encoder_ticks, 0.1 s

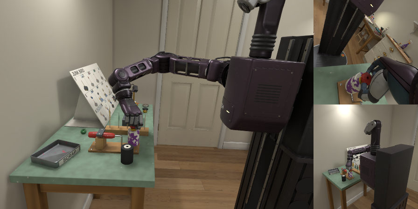R joints 94 31 -105 88 132 -72 -89, 439 -39 93, 0 1 -100, -70 71 1, 12, tips 13 22 90, 14 56 92, 6 38 53, -9 36 47, -18 36 43. Torso joints 605. Base. Camera 338 602 400, 3 -95 -30, -100 -5 7
3115,2398,853,3046,3553,1225,1034,12,13,22,90,14,56,92,6,38,53,-9,36,47,-18,36,43,605,0,0,2048

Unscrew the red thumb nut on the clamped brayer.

3117,2404,850,3053,3550,1237,1054,0,13,23,90,14,54,92,6,38,53,-9,35,47,-18,36,43,605,0,0,2048
